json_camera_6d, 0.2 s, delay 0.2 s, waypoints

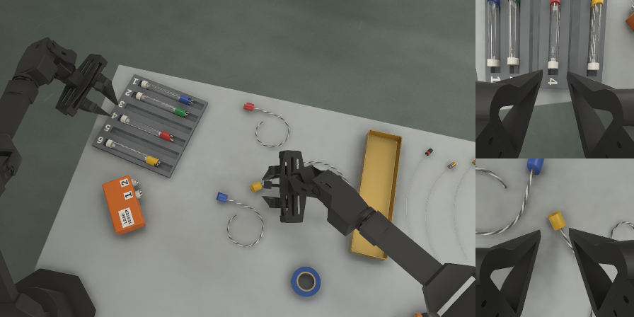R 68 67 976, -45 10 89, -1 -99 10, 36. L -305 -121 1015, 41 46 78, -41 86 -29, 31. Camera 1785, 0 -36 -93
{"right": {"position": [0.068, 0.067, 0.976], "rotation": [-0.895, -0.039, -0.444, -0.008, -0.995, 0.102], "gripper": 0.036}, "left": {"position": [-0.305, -0.121, 1.015], "rotation": [0.813, 0.200, -0.547, -0.410, 0.863, -0.294], "gripper": 0.031}}

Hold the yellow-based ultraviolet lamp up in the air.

{"right": {"position": [0.069, 0.061, 0.974], "rotation": [-0.828, 0.176, -0.532, -0.246, -0.967, 0.064], "gripper": 0.036}, "left": {"position": [-0.328, -0.068, 1.000], "rotation": [0.824, 0.181, -0.537, -0.401, 0.855, -0.328], "gripper": 0.031}}
